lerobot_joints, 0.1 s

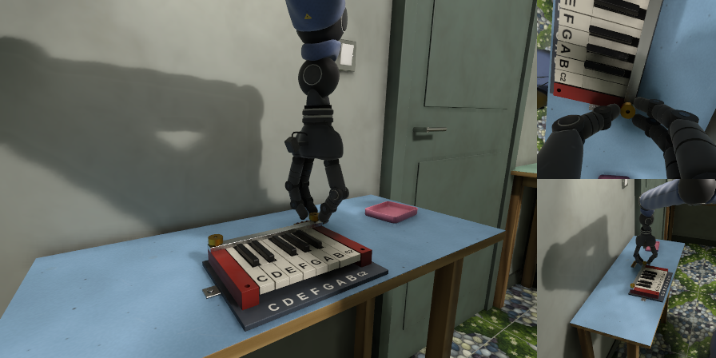R joints 105 16 105 123 66 2 -157, 333 -727 869, 0 0 -100, 33 -94 0, 20, tips 0 -22 177, 15 21 178, -15 21 178. Torso joints 665. Base. Camera 608 -241 1047, -33 -92 -20, -94 34 -1
{"j1.pos": 105.3, "j2.pos": 15.9, "j3.pos": 104.7, "j4.pos": 123.2, "j5.pos": 65.8, "j6.pos": 1.9, "j7.pos": -157.1, "grip.pos": 13, "thumb_x.pos": 0.0, "thumb_y.pos": -21.7, "thumb_z.pos": 176.5, "index_x.pos": 15.2, "index_y.pos": 20.8, "index_z.pos": 177.9, "middle_x.pos": -15.2, "middle_y.pos": 20.6, "middle_z.pos": 178.3, "t1.pos": 665.4, "forward.pos": 0.0, "left.pos": 0.0, "turn_left.pos": 0.0}

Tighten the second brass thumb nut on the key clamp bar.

{"j1.pos": 104.8, "j2.pos": 15.9, "j3.pos": 104.6, "j4.pos": 123.2, "j5.pos": 66.4, "j6.pos": 1.6, "j7.pos": -165.0, "grip.pos": 7, "thumb_x.pos": 0.0, "thumb_y.pos": -16.7, "thumb_z.pos": 176.5, "index_x.pos": 15.2, "index_y.pos": 15.8, "index_z.pos": 177.9, "middle_x.pos": -15.2, "middle_y.pos": 16.1, "middle_z.pos": 178.3, "t1.pos": 665.6, "forward.pos": 0.0, "left.pos": 0.0, "turn_left.pos": 0.0}
